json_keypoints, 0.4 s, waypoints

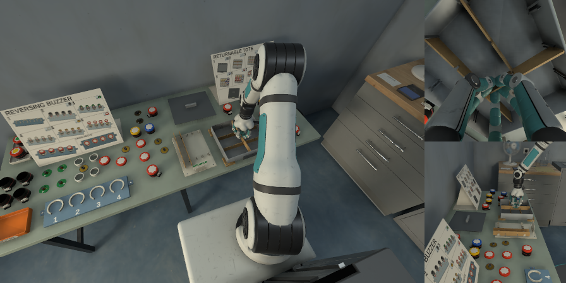R 561 -195 853, 0 1 -100, -5 100 1, 9, tips 0 -11 145, 12 -5 146, 7 11 146, -8 11 146, -12 -5 146. Base. Camera 11 162 1687, 54 -19 -82, -33 -95 0
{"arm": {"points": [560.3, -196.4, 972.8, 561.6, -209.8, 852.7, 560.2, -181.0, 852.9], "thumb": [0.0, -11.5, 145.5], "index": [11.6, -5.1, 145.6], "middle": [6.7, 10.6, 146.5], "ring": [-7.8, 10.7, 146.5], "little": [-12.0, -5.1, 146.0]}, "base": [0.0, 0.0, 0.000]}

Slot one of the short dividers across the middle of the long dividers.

{"arm": {"points": [559.4, -200.3, 954.3, 561.3, -209.5, 834.0, 560.0, -183.2, 834.8], "thumb": [0.0, -13.5, 145.5], "index": [11.6, -4.1, 144.6], "middle": [6.7, 9.6, 144.5], "ring": [-6.8, 9.7, 144.5], "little": [-12.0, -4.1, 145.0]}}
